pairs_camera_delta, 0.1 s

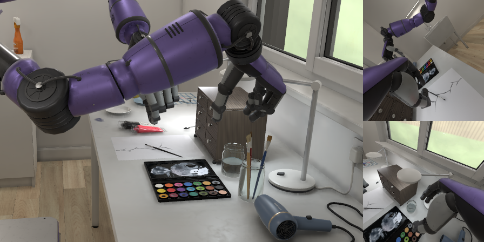R 156 -24 1358, -29 78 56, 83 -8 55, 96, tips 26 21 218, 41 142 220, 11 143 219, -17 70 116, -38 69 104. L -92 9 1688, 19 98 6, -24 -1 97, 3, tips 29 -60 195, 32 -102 197, 10 -76 128, -17 -70 114, -37 -69 103. Camera 623, 5 -95 -31

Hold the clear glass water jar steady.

R: position x=+12 y=+19 z=+30 rotation rx=-0.2 ry=-1.9 rz=+0.9 grip=-1 thumb thumb_x=+0 thumb_y=+0 thumb_z=+0 index index_x=+0 index_y=+0 index_z=+0 middle middle_x=+0 middle_y=+0 middle_z=+0 ring ring_x=+0 ring_y=+0 ring_z=-1 little little_x=+1 little_y=+0 little_z=+0 | L: position x=+22 y=+8 z=-15 rotation rx=+4.8 ry=+8.0 rz=+3.8 grip=-2 thumb thumb_x=+0 thumb_y=-2 thumb_z=+0 index index_x=+0 index_y=+2 index_z=+0 middle middle_x=-1 middle_y=+0 middle_z=+0 ring ring_x=+0 ring_y=+0 ring_z=-1 little little_x=+1 little_y=+0 little_z=+0
